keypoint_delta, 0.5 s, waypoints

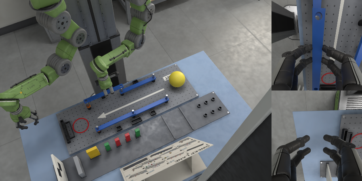R -630 1183 537, 0 100 0, 90 0 43, 32, tips 18 -24 146, 18 24 147, -18 24 146, -18 -25 147. L -229 1224 744, 1 100 -1, 43 -1 -90, 17, tips 18 18 146, 18 -16 146, -18 -16 146, -18 18 146. Base. Camera 1325, -4 85 52, 100 5 0

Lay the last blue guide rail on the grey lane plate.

R500500500505500501496500498t500500500i500500500m500500500r500499500 L500509500490500515503499489t500475488i500535480m500535480r500465480 B500500500
